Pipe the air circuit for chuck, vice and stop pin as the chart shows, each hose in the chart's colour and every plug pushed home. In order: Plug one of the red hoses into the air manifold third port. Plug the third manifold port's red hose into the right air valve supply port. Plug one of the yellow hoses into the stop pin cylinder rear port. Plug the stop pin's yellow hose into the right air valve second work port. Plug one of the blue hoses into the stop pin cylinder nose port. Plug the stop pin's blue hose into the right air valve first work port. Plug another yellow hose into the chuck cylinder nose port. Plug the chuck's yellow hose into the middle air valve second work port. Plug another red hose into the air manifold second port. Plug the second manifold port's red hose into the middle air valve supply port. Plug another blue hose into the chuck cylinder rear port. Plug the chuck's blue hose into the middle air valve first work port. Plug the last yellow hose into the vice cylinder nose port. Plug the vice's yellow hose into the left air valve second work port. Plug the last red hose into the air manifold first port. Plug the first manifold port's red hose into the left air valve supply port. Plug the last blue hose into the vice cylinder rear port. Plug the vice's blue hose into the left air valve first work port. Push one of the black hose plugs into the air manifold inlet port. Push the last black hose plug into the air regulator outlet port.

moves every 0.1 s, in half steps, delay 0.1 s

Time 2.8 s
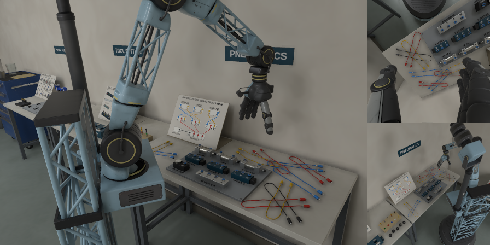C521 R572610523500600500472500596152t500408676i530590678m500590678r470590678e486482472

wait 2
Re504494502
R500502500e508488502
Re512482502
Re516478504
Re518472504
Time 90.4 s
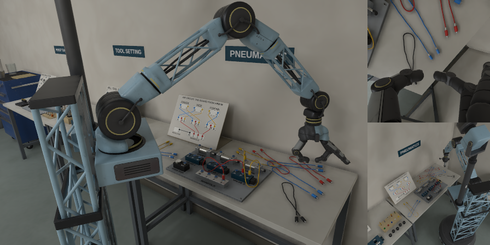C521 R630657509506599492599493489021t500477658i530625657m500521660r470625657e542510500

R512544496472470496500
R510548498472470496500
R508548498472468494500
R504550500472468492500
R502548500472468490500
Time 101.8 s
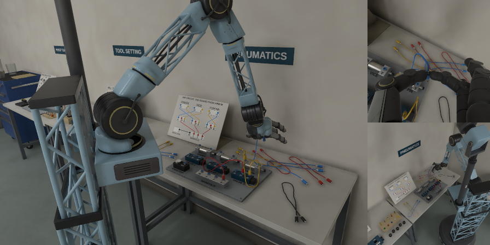C521 R590654564533572561593486466005t500484658i530594676m500512661r470594676e530498507

R492592504504496524500
R498574500502498514500
R498554498
R498530500
R500512498t500513492i500499501m500480487r500499500
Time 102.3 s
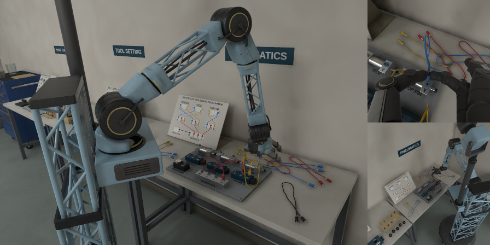C521 R588673565522574564595500467005t500484658i530594676m500512661r470594676e541512506

Rt500509494i500497502m500485491r500496501
Rt500508495i500498501m500488493r500498501
Ri500499500
R498500496i500501499r500502500
R496504490
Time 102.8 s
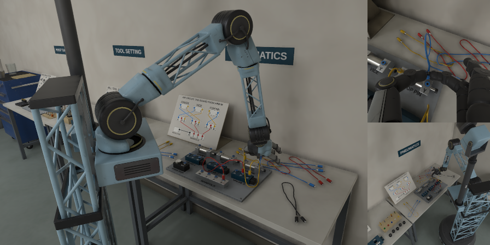C521 R588674565522574564595500467005t500484658i530592677m500512661r470592677e541512506

R496508484
R496510482
R496510486
R498510494
R500510498
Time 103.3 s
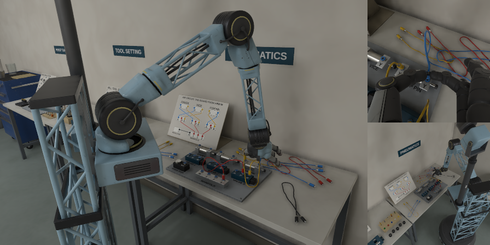C521 R587676562522574564595500467005t500484658i530593677m500512661r470594677e542514505

R500510500
R498508498t500508496i500501500m500487492r500501499
R498504496
R496502492t500509496m500484491
R496502490t500511494m500482489
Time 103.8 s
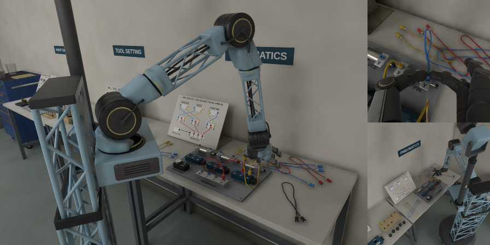C521 R587677561522574564595500467005t500484658i530594677m500512661r470594676e543515505

R496504490t500512493m500480488
R496504492t500514492m500478486
R496506494t500515491m500476484
R498508496t500516490m500475483
R500512498e502510510
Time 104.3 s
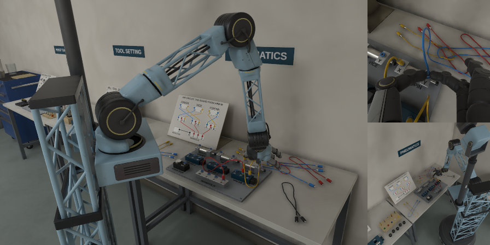C521 R586678560522574564595500467005t500484659i530594677m500512661r470595676e543515504

R500516500
R500518500
R500520500
R500516500
hold
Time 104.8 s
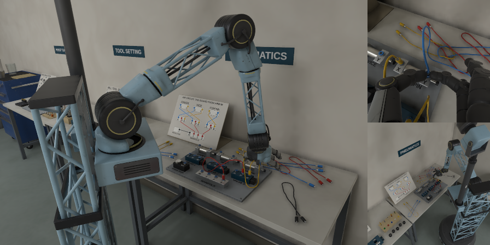C521 R586679559522574564595500467005t500484658i530594677m500512661r470595676e543516505

hold
R500508500
R500500500
R500498500
R500496500
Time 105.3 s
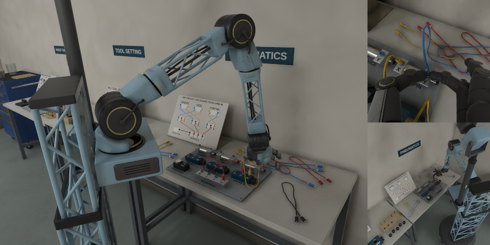C521 R586679559522574563595500467004t500484659i530594677m500512661r470595676e543516505

Rt500513492i500499500m500479487r500499501
Rt500511494i500498501m500483490r500498501
Rt500512493i500499500m500481488
Rt500514491m500478486r500499500
Rt500513492m500479487
Rt500515491i500501500m500477485r500501499
